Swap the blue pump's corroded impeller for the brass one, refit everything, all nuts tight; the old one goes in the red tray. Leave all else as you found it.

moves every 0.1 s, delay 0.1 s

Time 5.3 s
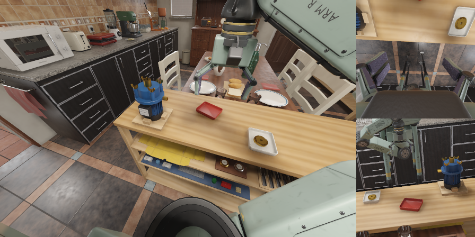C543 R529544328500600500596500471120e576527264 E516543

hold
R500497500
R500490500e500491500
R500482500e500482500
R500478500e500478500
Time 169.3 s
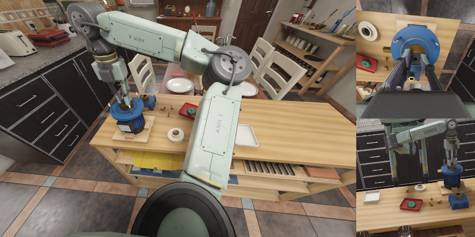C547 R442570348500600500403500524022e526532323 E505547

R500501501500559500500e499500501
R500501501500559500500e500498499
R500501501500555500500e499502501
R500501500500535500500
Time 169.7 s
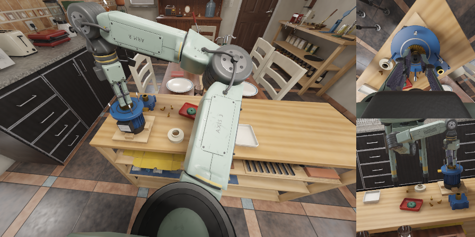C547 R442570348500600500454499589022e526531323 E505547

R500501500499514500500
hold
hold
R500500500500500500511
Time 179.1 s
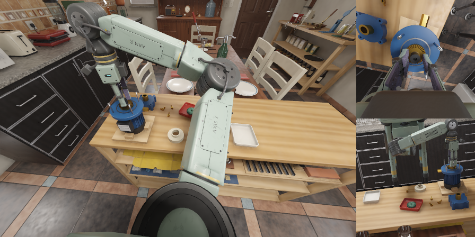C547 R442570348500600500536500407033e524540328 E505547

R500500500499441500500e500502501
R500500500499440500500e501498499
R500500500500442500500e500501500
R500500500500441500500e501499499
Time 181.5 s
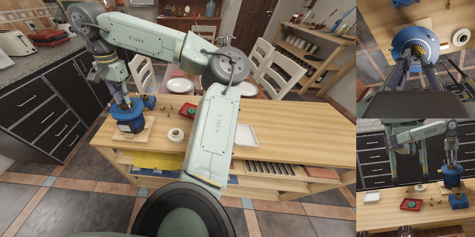C547 R443570348500600500585500447022e526532323 E505547

R499500499500560500500e500501500
R499500499500560500500e500501501
R499500499500560500500e500499500
R498500499500559500500e499501501
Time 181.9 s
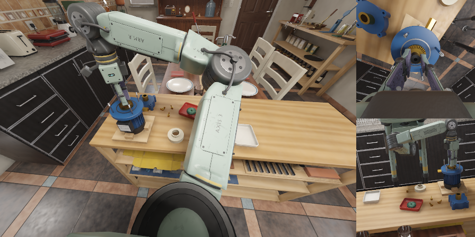C547 R443570348500600500513500401022e526532323 E505547

R498500499500559500500e499502501
R498500500500559500500e499502501
R498500500500559500500e499502502
R498500500500560500500e499499500
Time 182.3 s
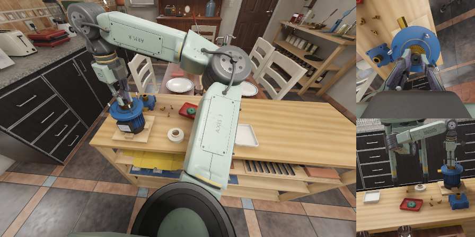C547 R443570348500600500433500425022e526532323 E505547

R498500500500559500500e499501501
R498500501501558500500e499499500
R498500501501559500500e499500500
R498500501501559500500e499500500
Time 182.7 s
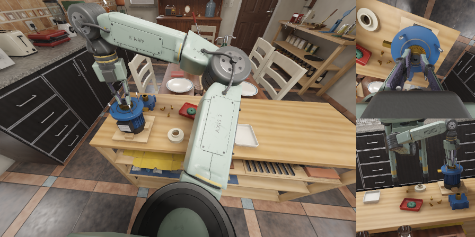C547 R442570347500600500400500503022e526532323 E505547

R499500501500559500500e499498499
R499500501500559500500e499500501
R499500501500560500500e500497499
R499500501500547500500
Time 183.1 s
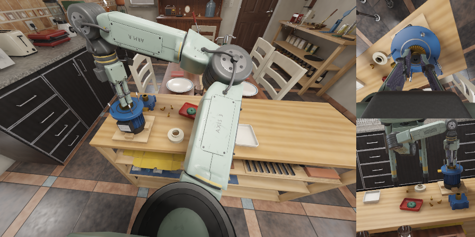C547 R442570348500600500437500578022e526531322 E505547

R499500501500524500500
hold
R499500501500501500500
hold
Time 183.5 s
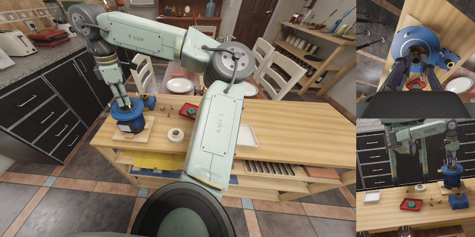C547 R442570348500600500465500594022e526529321 E505547

hold
R500500501500499500511
hold
hold
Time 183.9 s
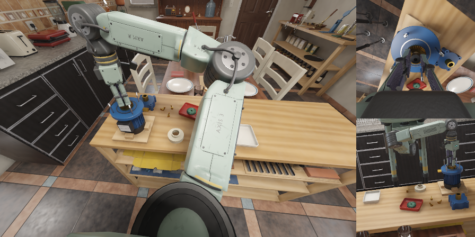C547 R442570348499600500465500594025e527529321 E505547

hold
hold
hold
R499500500500487500500
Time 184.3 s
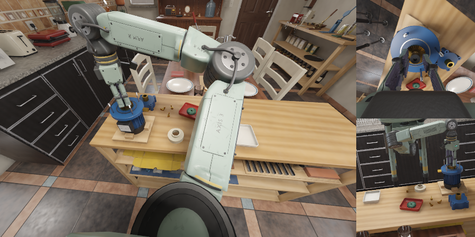C547 R442570348500600500465500594033e526529321 E505547

R499500499500464500500
R500500499500447500500
R500501500500441500500e496524513
R500501500500441500500
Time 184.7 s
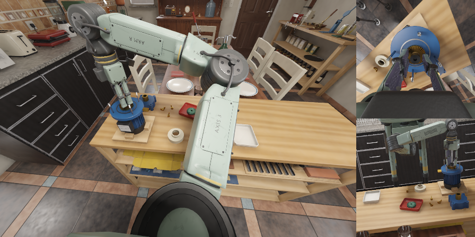C547 R442570348500600500414500552033e525536326 E505547

R500500500500442500500
R500500500500441500500e498506504
R500500500500440500500e501497499
R500500499500441500500e501499499
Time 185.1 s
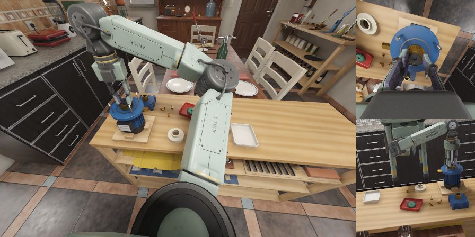C547 R442571348500600500405500469033e524540328 E505547

R501500499500441500500e501500499
R500500500500441500500e499502501
R500500500500440500500e501497499
R500500500500441500500e500502501
